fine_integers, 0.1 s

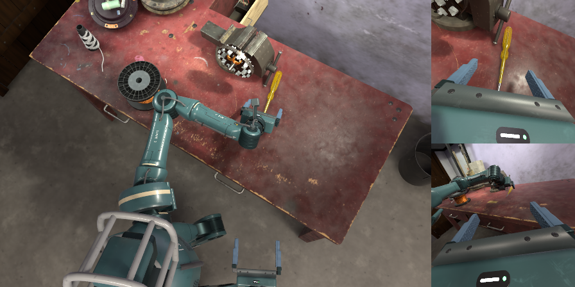R 341 20 141, 26 96 -7, 96 -26 0, 110. L 483 473 60, 42 66 -62, 84 -54 -1, 105. Camera 320 -16 1256, -3 32 -95, 97 -21 -10
34120,1961,14127,-14628,-11124,-13587,11000,48349,47266,6032,-21993,-11843,-10530,10479

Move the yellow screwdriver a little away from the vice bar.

34610,4013,14654,-14829,-11121,-13587,7000,49628,48982,5088,-22022,-11804,-10540,7000
